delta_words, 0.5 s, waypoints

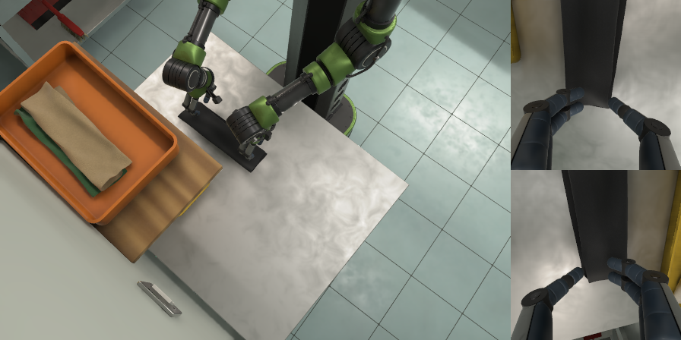R -176 1270 589, -11 99 -13, -64 -17 -75, 34, tips 0 -26 145, 12 25 146, -12 25 147. L -10 1271 450, -11 99 -12, 64 17 75, 34, tips 0 26 145, 12 -25 147, -12 -25 147. Base. Camera 2141, 0 96 28, 100 0 0

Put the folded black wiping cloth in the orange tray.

R right 2 down 33 tipaway 2 ccw 1 tipright 2 open 1t500500500i500501500m500501500 L down 32 away 3 tipaway 2 ccw 1 tipright 2 open 1t500501500i500499500m500499500 B500500500
